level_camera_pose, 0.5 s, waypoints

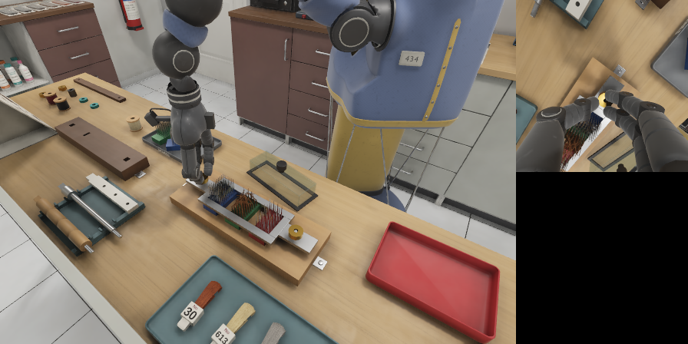R -139 426 489, 0 100 1, 8 -1 100, 7, tips 0 -16 177, 15 14 178, -15 13 178. Base. Camera 512, -1 66 75, 100 1 0
R465607372500600501508499600007t500500500i500500500m500500500 B500500500

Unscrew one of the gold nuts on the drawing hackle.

R467610373501600500419500558021t500499500i500511505m500517505 B500500501
